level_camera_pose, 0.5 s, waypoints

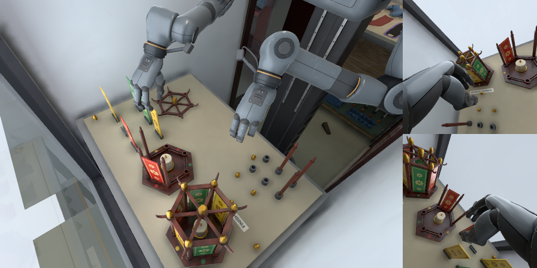R -131 476 489, 4 100 0, -55 2 -84, 35, tips 17 21 123, 26 73 124, 6 73 124, -13 40 66. L 127 463 373, 0 100 1, 46 -1 89, 26, tips 16 -25 123, 25 -68 125, 6 -68 125, -13 -40 66. Base. Camera 748, 3 79 61, 100 -4 0
R467619372504600500445502416035t500500500i500500500m500500500r500500500 L532616343500600501546499589026t500500500i500500500m500500500r500500500 B500500500

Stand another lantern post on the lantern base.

R455620411501600499420500440034t500501500m500499500 Lt500500501r500500499
